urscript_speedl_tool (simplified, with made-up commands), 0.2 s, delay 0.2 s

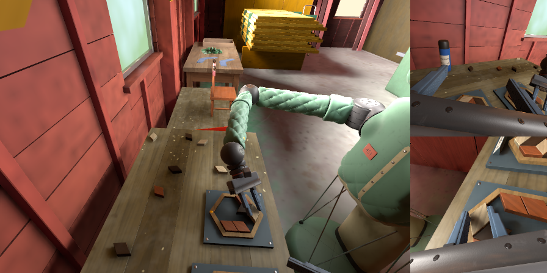R 187 608 406, 36 63 -69, -89 0 -46, 34. L 155 418 112, -87 11 49, 50 12 86, 110. Base. Camera 657, 2 59 81, 100 -3 0

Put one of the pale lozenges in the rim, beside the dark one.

right: speedl(in_tool([-0.005, -0.001, 0.005, 0.00, 0.00, 0.00]), a=5)
right: rq_move(186)
left: speedl(in_tool([0.000, 0.000, 0.000, 0.00, 0.00, 0.00]), a=5)
left: rq_move(0)
set_base([0.000, 0.000, 0.00])
